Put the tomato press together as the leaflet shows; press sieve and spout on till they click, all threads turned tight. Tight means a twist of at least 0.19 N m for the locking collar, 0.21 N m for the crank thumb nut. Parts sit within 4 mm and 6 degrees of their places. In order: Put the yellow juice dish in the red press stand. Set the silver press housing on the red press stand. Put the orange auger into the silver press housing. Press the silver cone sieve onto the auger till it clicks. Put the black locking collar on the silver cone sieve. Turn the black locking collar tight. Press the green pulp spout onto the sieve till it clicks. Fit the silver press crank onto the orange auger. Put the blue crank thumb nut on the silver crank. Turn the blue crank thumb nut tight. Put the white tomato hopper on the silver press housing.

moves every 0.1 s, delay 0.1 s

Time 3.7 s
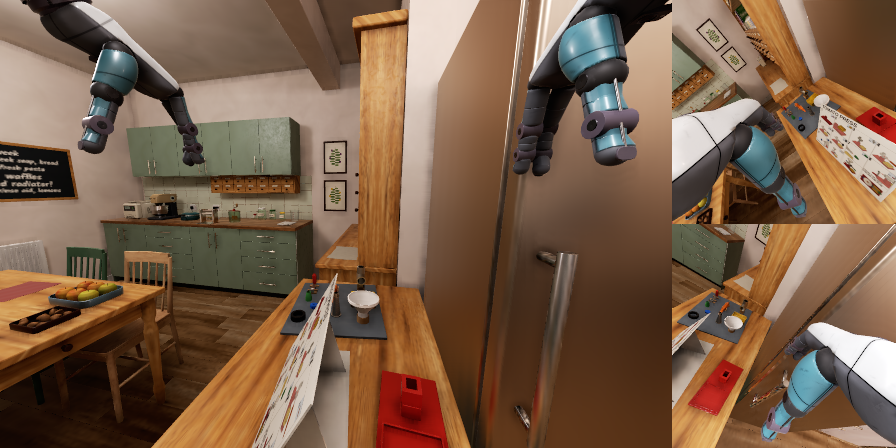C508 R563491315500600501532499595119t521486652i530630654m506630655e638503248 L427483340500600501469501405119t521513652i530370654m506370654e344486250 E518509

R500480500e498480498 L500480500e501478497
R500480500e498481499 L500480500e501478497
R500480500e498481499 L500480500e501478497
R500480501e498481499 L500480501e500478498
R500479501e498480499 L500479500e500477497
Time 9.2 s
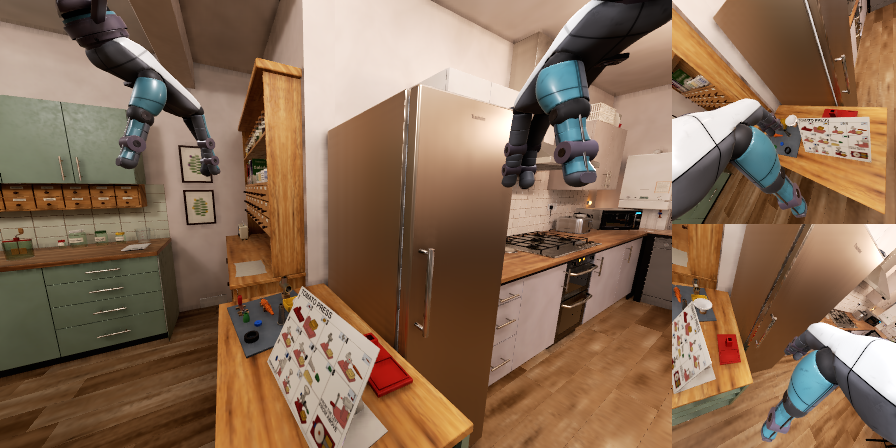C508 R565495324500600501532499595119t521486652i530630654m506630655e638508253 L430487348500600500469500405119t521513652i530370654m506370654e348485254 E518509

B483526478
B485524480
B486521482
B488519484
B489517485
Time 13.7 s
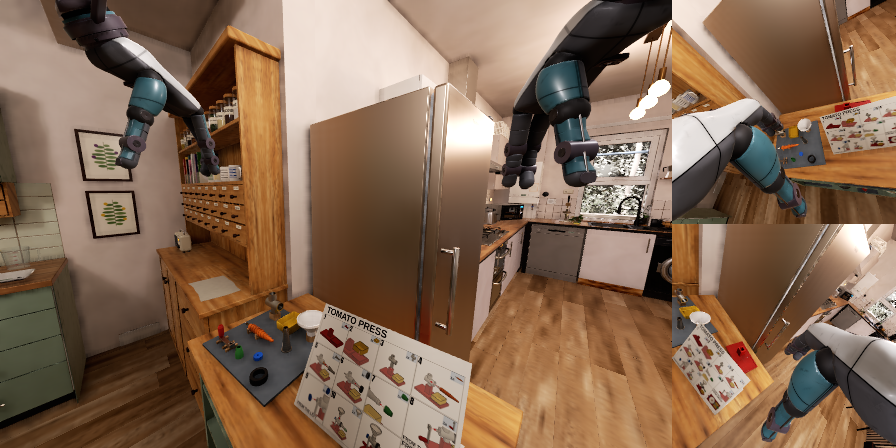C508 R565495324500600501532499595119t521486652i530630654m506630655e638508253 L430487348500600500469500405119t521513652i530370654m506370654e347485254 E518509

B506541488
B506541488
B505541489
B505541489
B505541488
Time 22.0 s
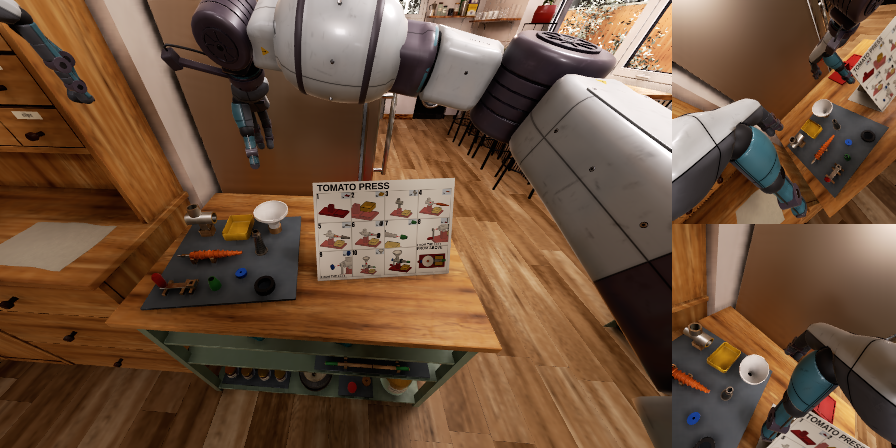C540 R450558385501600493490508599119t521486652i530630654m506630655e565515338 L382515344489599491474488404119t521514652i530370654m506370654e349473216 E490541

R470544518500501500500e469528505
R470543519500501500500
R470544518 L500501500
R471544518500501501500
R471544518500501501500
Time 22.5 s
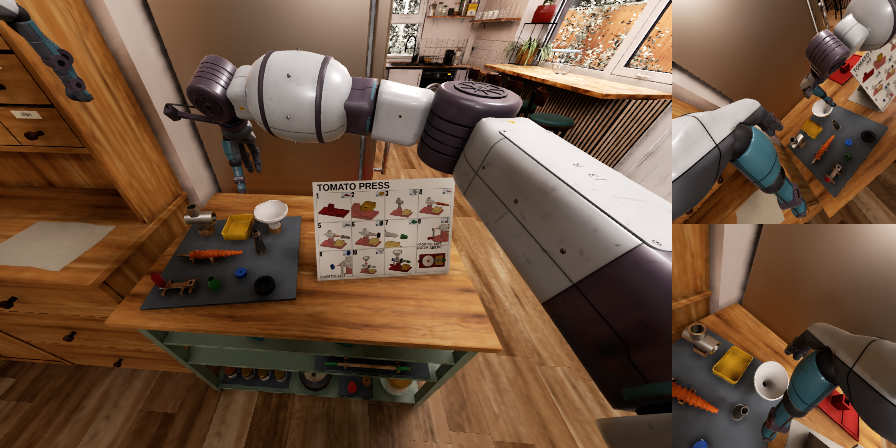C540 R433581395502600491491509599119t521486652i530630654m506630655e547529341 L382514343489599491474488404119t521514652i530370654m506370654e349473216 E490541

R472545517500501500500
R472545517500501500500
R472545517
R472545516500501501500
R473545515500501501500
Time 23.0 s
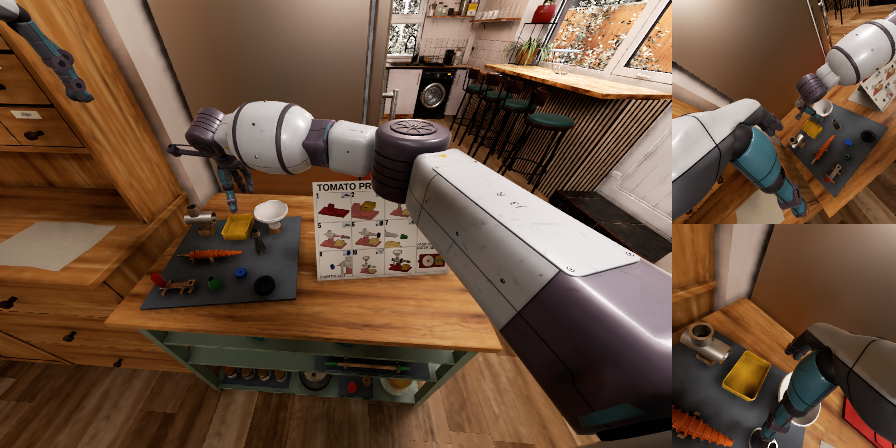C540 R418605404502599489493511599119t521486652i530630654m506630655e527541338 L382514343489599491474488404119t521514652i530370654m506370654e349473216 E490541

R475543514500501501500
R480535512
R486525508
R493512504
hold
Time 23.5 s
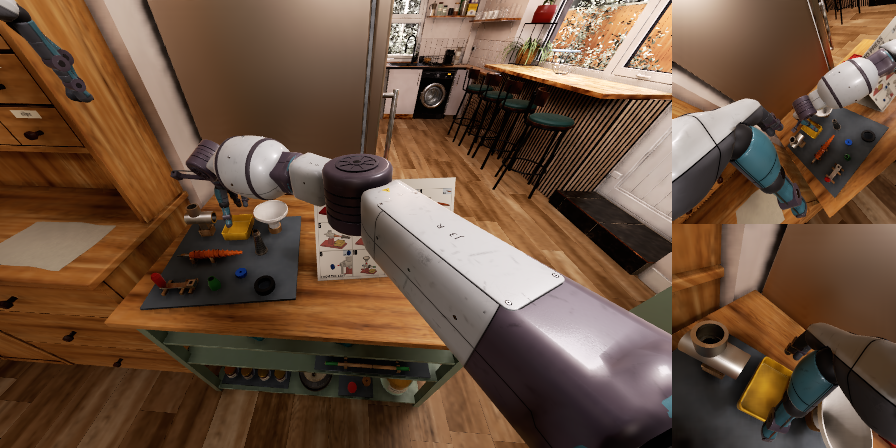C540 R407625410501599487493513599119t521486652i530630654m506630655e507553331 L382514343489599491474488404119t521514652i530370654m506370654e349473216 E490541

R500499501
hold
hold
hold
hold
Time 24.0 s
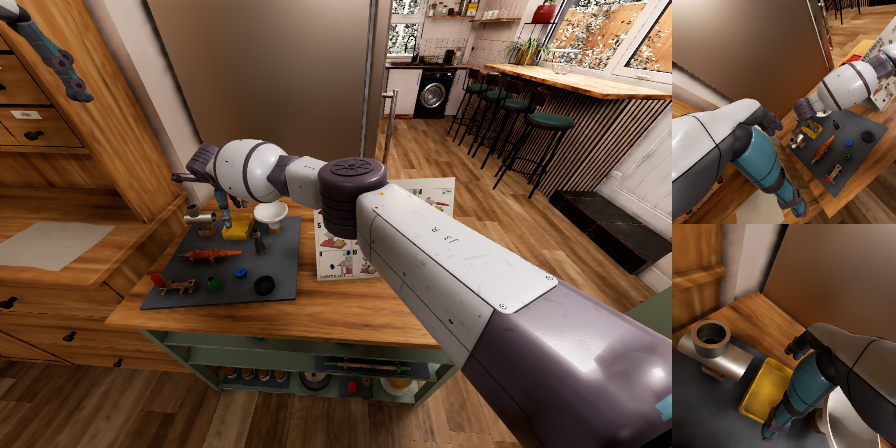C540 R406626411501599488493512599119t521486652i530630654m506630655e506553331 L382514343489599491474488404119t521514652i530370654m506370654e349473216 E490541

R501507498500500499500
R502515496
R502520496
R501519498
R500518497499499500500
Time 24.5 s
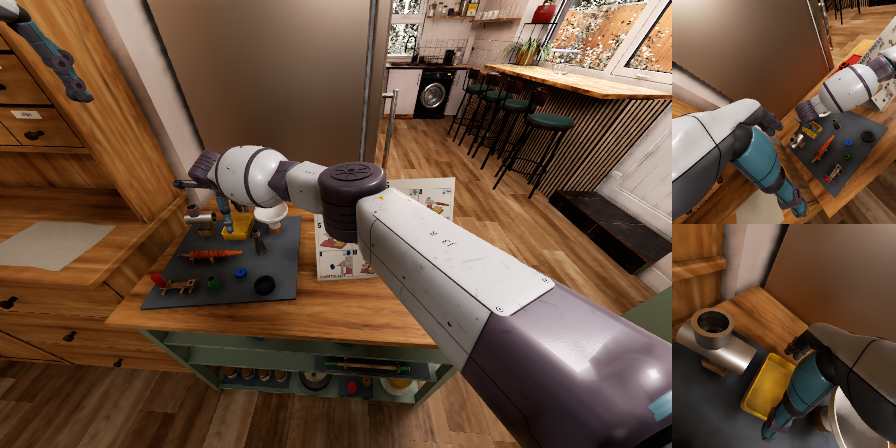C540 R407631410502599488494512599119t521486652i530630654m506630655e507556331 L382514343489599491474488404119t521514652i530370654m506370654e349473216 E490541

R500515497
R500508499
hold
hold
hold
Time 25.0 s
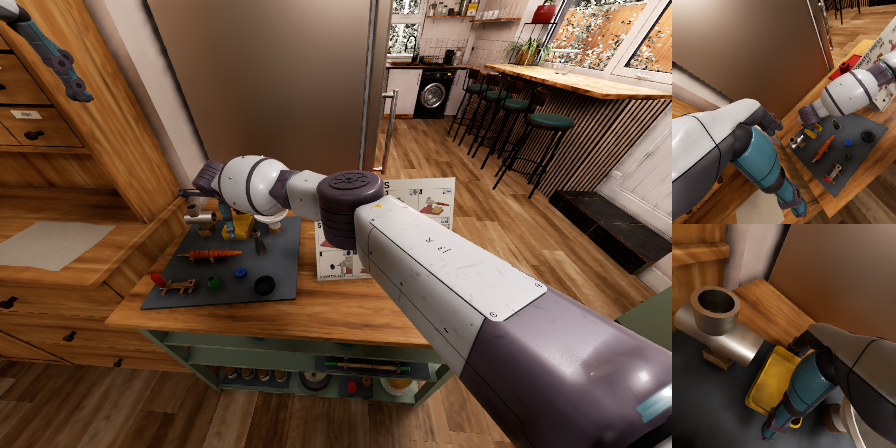C540 R407637408502599487493513599119t521486652i530630654m506630654e506559330 L382514343489599491474488404119t521514652i530370654m506370654e349473216 E490541

Rt500503501i500497501m500497500
Rt500506501i500493501m500493500
Rt500510501i500490501m500490500
Rt500504501i500492500m500489500
Rt500503501i500500501m500501500
Rt500510503i500498502m500502501
Rt500517504i500494502m500501501
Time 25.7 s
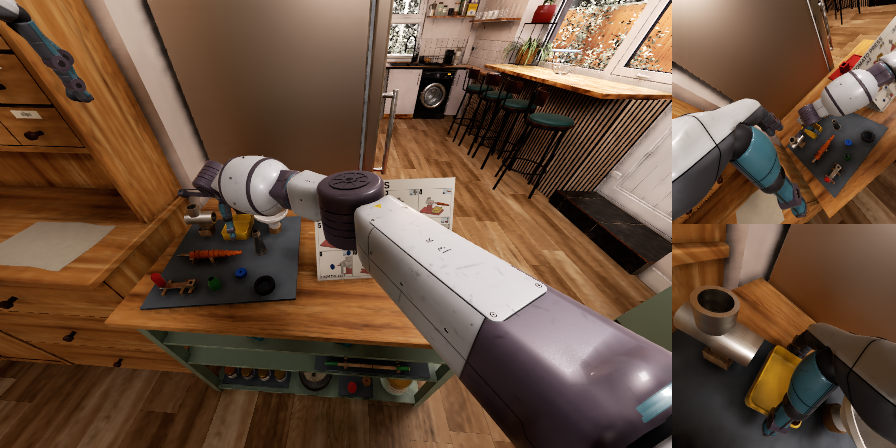C540 R407637408502599487493513599111t522490653i530622655m506621654e506559330 L382514343489599491474488404119t521514652i530370654m506370654e349473216 E490541

Rt500515503i500490502m500497500
hold
hold
hold
hold
R500496500
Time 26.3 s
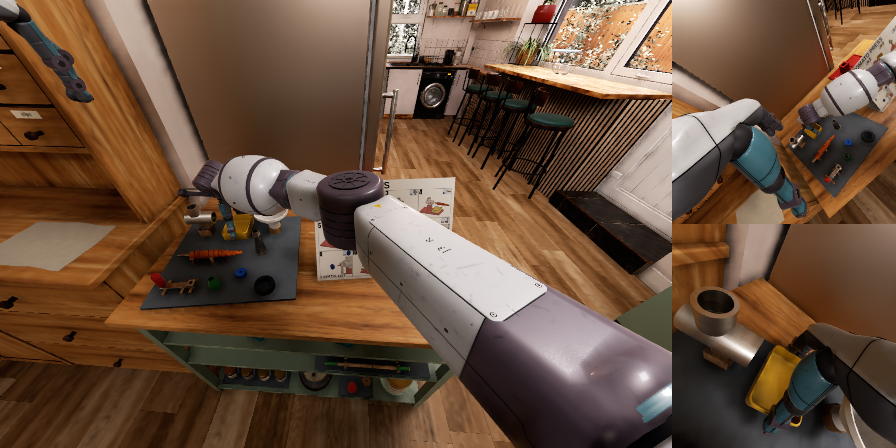C540 R407637408502599487493513599110t521493654i530623655m506622655e506559330 L382514343489599491474488404119t521514652i530370654m506370654e349473216 E490541

R500490500
R500487500
R500489500
R500493500
hold
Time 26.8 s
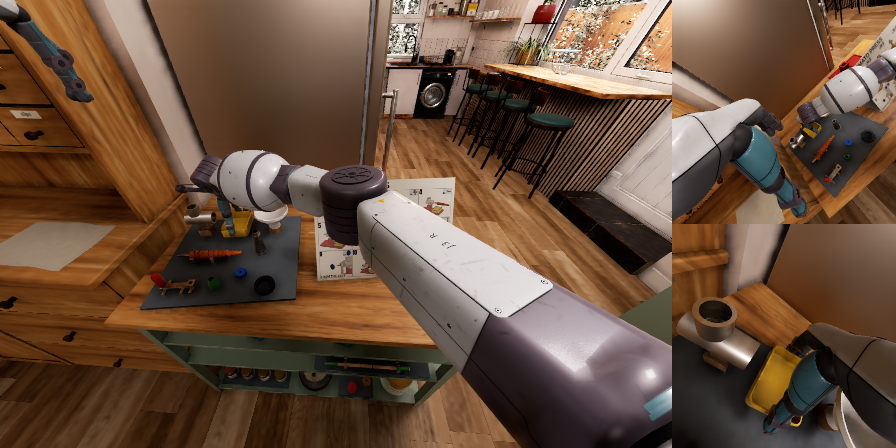C540 R407633408502599487493513599110t521493654i530623655m506623655e507557331 L382514343489599491474488404119t521514652i530370654m506370654e349473216 E490541

hold
hold
hold
Re499488501
R499499499t502513502i499492501e497479501
R499498500e495477500
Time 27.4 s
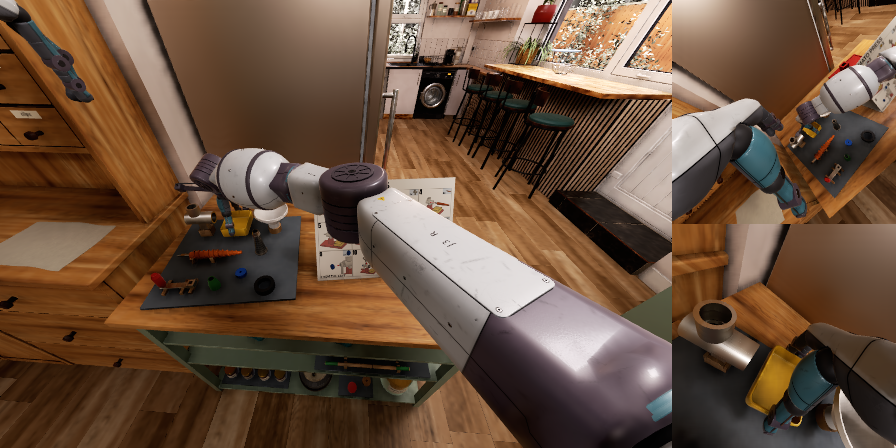C540 R407632408502599487493513599110t521493654i530623655m506623655e507554331 L382514343489599491474488404119t521514652i530370654m506370654e349473216 E490541

Re494478499
Re494477498
R500499500e493478497
Re492480496
Re491483496
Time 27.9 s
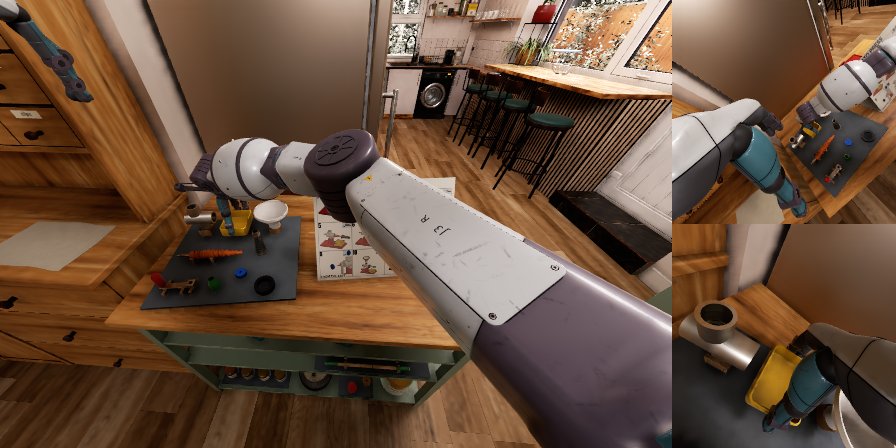C540 R407632408502599487493513599109t522494654i530623655m506623655e503542330 L382514343489599491474488404119t521514652i530370654m506370654e349473216 E490541

Re490482495
R499499500t499512502i500492502m500496501e489482493
Re488483492
hold
R500499500
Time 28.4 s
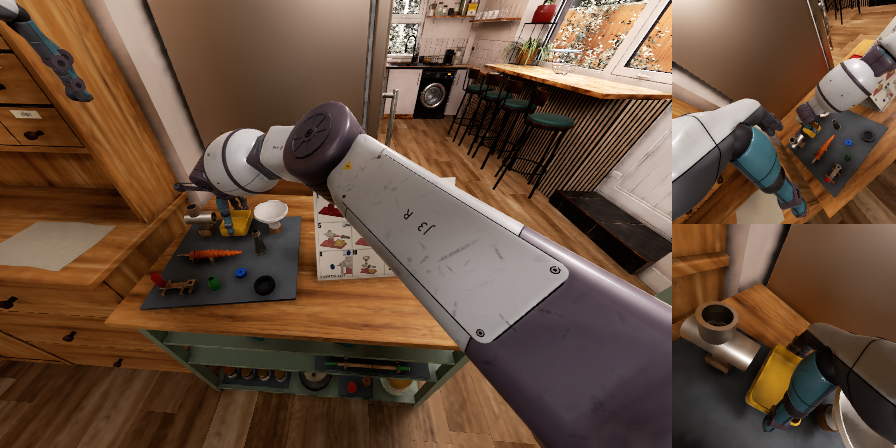C540 R407632408502599487493513599109t522494654i530623655m506623655e498533327 L382514343489599491474488404119t521514652i530370654m506370654e349473216 E490541

R501500500500501500500
hold
hold
R500489503502499501500
R501476507504499501500e511488505
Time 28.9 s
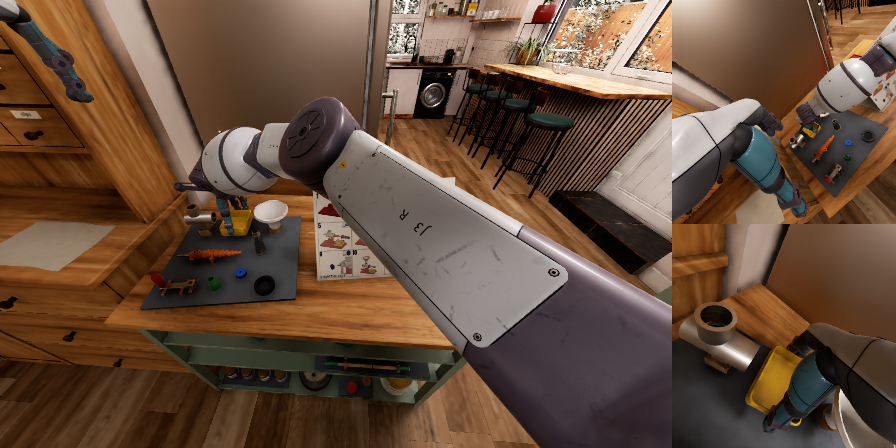C540 R407632408502599487493513599109t521494654i530623655m506623655e497532327 L382514343489599491474488404119t521514652i530370654m506370654e349473216 E490541

R504462511506499502500e522484509
R507457512508498503500e530484513
R514453515509498503500e537482514
R520456513508498502500e544487514
R528458511507499503500e552491516
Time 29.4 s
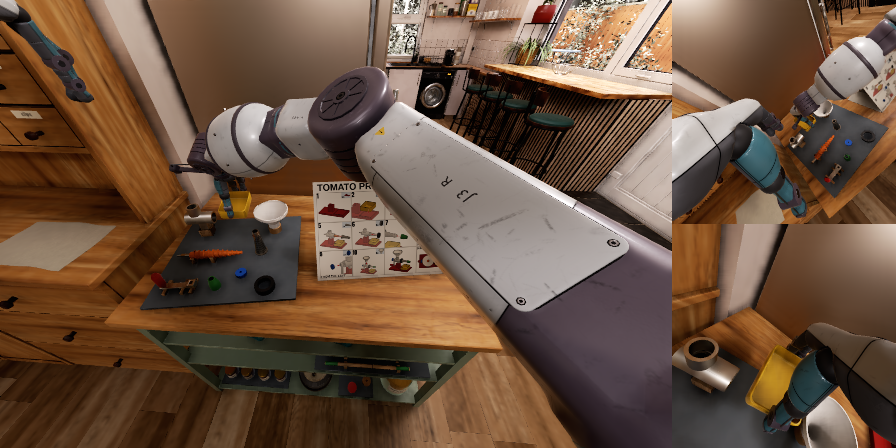C540 R410613415498600500490500600109t521494654i530623655m506623655e510524332 L382515343489599491474488404119t521514652i530370654m506370654e349473216 E490541

R536464509507499503500e552486514
R542470508506500502500
R546474505505500502500
R549482503504500502500
R551486503503500501500
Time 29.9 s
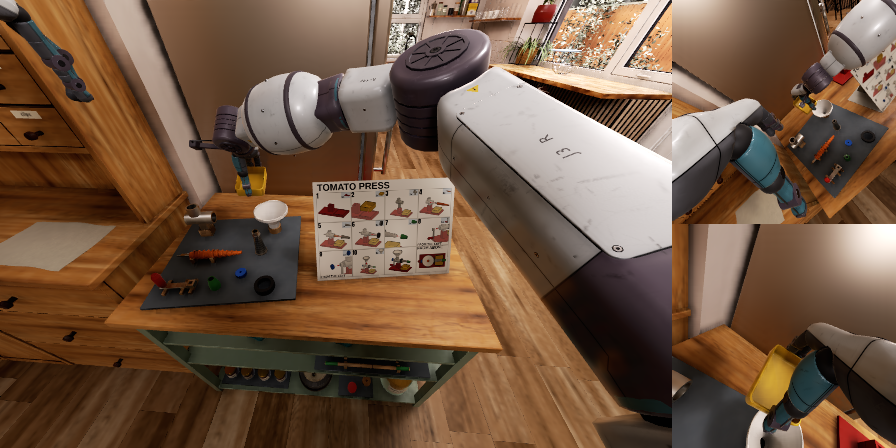C540 R429594420494599513489486598109t521494654i530623655m506623655e537514338 L382514343490599491474488404119t521514652i530370654m506370654e349473216 E490541

R551490503502500500500
R552493502502501501500
R553497501
R553499501501501500500e546492493
R552501501
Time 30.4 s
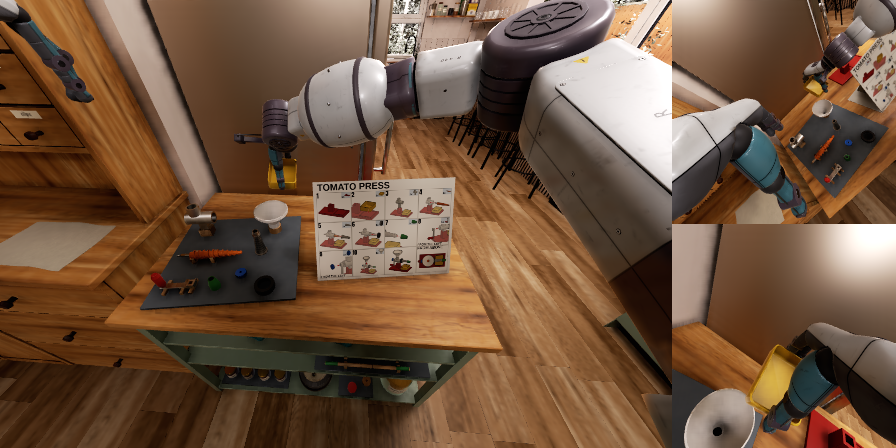C540 R457589421491598518490481598109t521494654i530623655m506623655e565508337 L382515343490599491474488404119t521514652i530370654m506370654e349473216 E490541

R552503500500501500500
R552505501499502500500
R552507501
R552509502498501500500e539502488
R552511502498502500500e536501487
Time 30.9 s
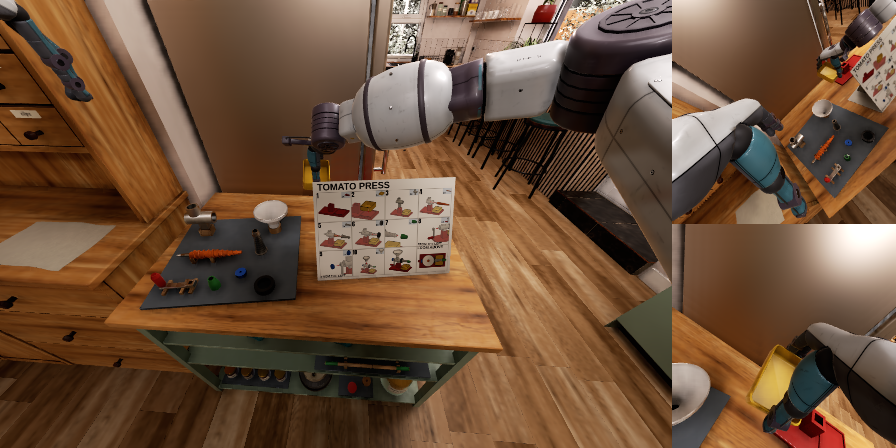C540 R485591421492598519492480598109t521494654i530623655m506623655e589507331 L382514343490599491474488404119t521514652i530370654m506370654e349473216 E490541

R551512502498502500500
R550515502497502499500
R549514503497503499500
R548517504496503499500e526507488
R548520505495503499500e522505489
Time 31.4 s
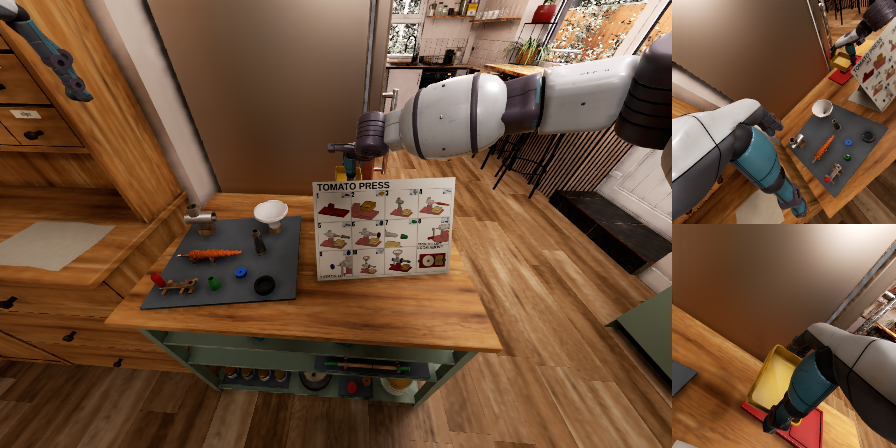C540 R513598422493599515496484599109t521494654i530623655m506623655e608511324 L382514343489599491474488404119t521514652i530370654m506370654e349473216 E490541

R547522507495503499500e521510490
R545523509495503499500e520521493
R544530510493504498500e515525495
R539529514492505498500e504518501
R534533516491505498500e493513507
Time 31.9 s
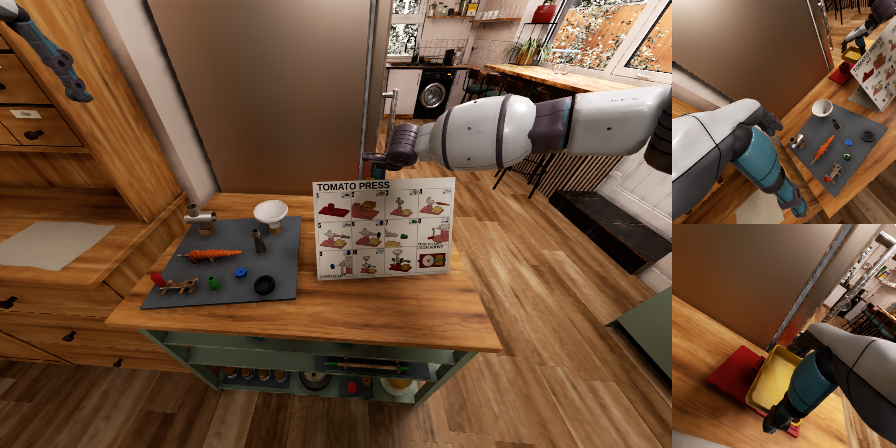C540 R538611426496600505502495600109t521494654i530623655m506623655e619519320 L382514343489599491474488404119t521514652i530370654m506370654e349473216 E490541

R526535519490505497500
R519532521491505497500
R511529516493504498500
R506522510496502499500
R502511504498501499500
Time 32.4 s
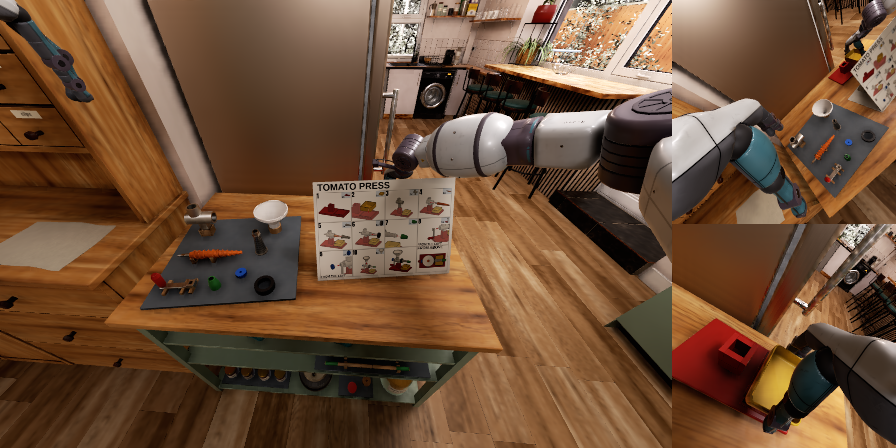C540 R552628434499599488511512599109t521494654i530623655m506623655e611528326 L382514343489599491474488404119t521514652i530370654m506370654e349473216 E490541

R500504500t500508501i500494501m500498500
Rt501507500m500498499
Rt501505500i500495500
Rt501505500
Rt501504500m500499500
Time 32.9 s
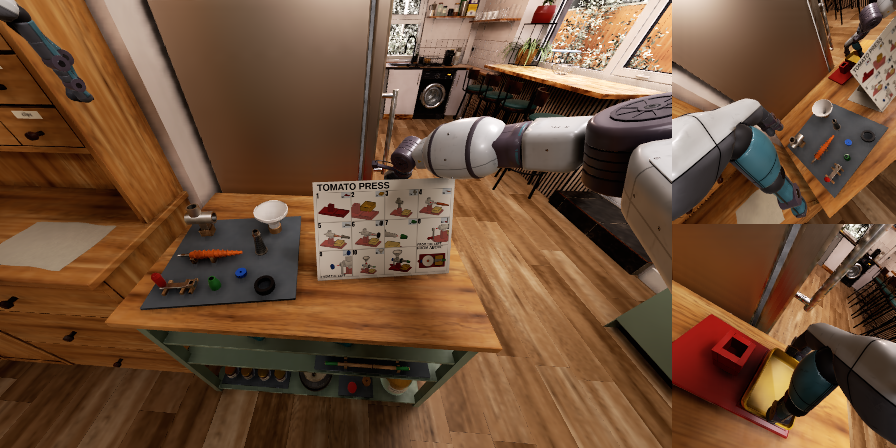C540 R552631436500599486512514598092t521505655i530617656m506618655e609530328 L382514343489599491474488404119t521514652i530370654m506370654e349473217 E490541

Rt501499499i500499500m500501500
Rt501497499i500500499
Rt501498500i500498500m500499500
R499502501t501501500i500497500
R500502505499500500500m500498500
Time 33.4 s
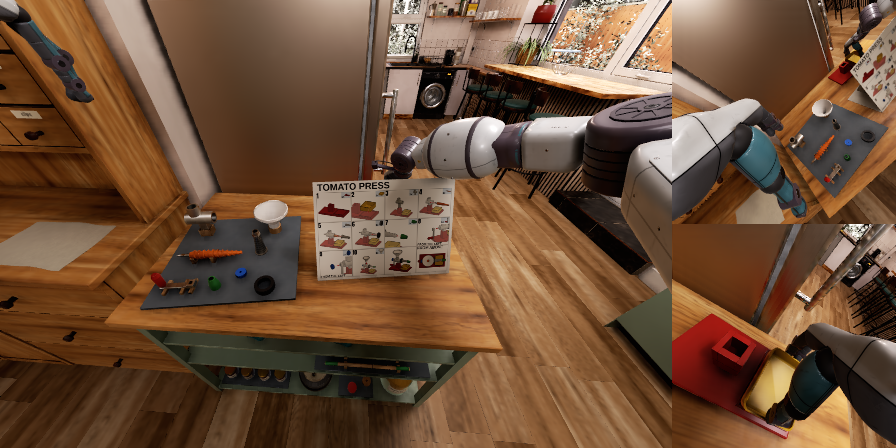C540 R552631436500599486512514598094t521503654i530617655m506619655e609530327 L382514343489599491474488404119t521514652i530370654m506370654e349473217 E490541

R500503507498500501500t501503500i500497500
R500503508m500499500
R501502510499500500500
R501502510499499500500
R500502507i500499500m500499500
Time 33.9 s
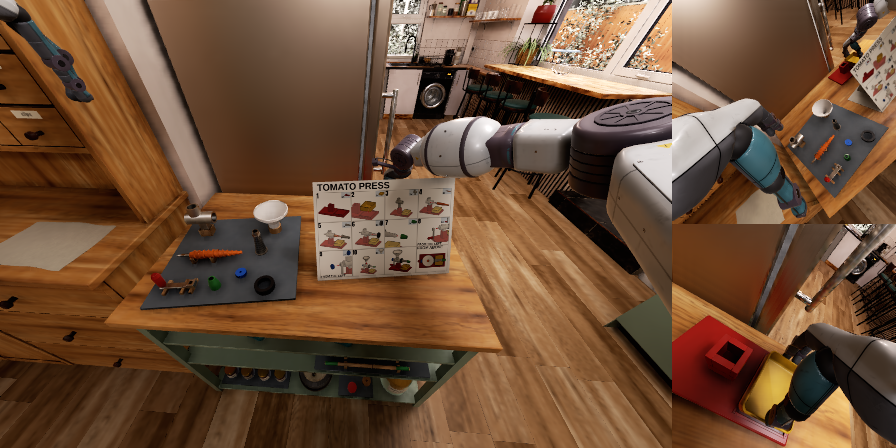C540 R553631439499598482512518598094t521501654i530614655m506617655e605532330 L382514343489599491474488404119t521514652i530370654m506370654e349473217 E490541

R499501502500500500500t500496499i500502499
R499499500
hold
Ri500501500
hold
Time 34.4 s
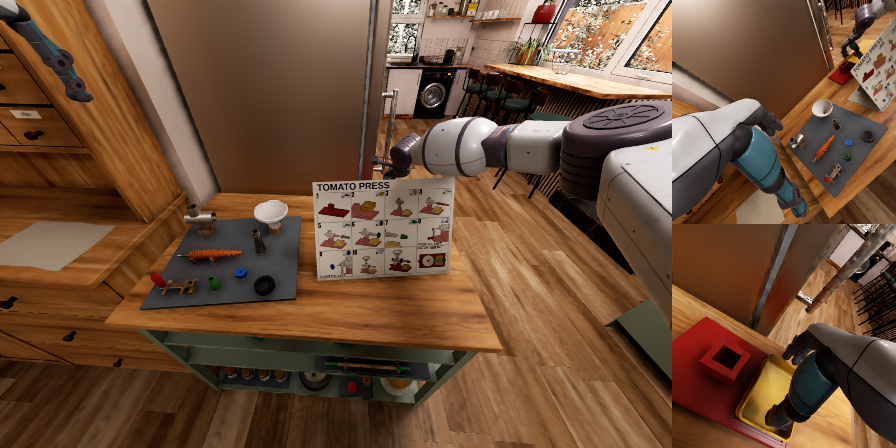C540 R553632441499598482511518598095t521501653i530615654m506616655e604533330 L382514343489599491474488404119t521514652i530370654m506370654e349473216 E490541

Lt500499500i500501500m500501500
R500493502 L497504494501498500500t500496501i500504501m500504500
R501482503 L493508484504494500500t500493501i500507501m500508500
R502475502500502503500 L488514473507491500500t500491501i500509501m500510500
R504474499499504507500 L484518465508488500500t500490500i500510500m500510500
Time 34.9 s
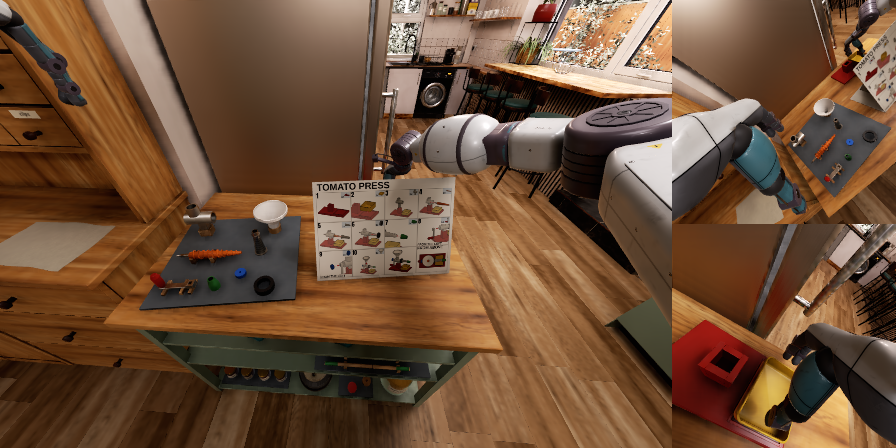C540 R553629441499598482511518598095t521500653i530616654m506616655e604532329 L381516340490599493478490403115t522509653i530375655m506374654e347475211 E490541

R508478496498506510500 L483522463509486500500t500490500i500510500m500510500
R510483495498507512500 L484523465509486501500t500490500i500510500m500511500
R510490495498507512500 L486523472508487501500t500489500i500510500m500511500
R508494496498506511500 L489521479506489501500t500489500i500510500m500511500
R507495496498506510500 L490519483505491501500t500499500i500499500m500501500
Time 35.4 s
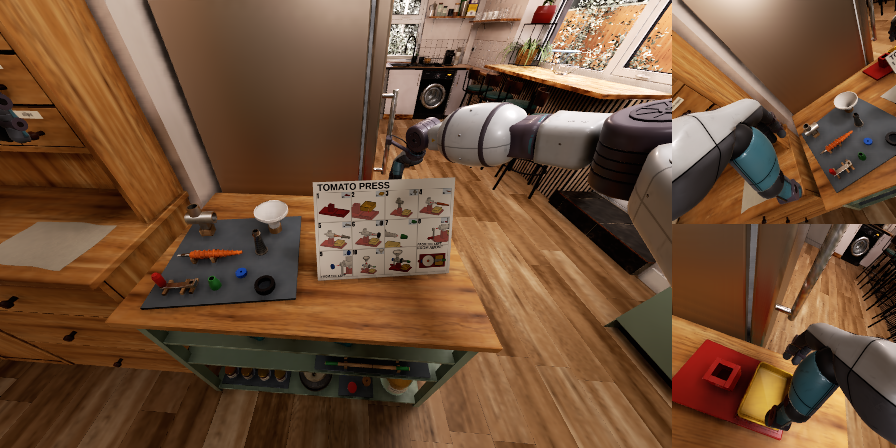C540 R556618440479596480518524595095t521500653i530616654m506616655e613531325 L373528324490599507502508400081t522493653i530392655m506391654e335503191 E490541

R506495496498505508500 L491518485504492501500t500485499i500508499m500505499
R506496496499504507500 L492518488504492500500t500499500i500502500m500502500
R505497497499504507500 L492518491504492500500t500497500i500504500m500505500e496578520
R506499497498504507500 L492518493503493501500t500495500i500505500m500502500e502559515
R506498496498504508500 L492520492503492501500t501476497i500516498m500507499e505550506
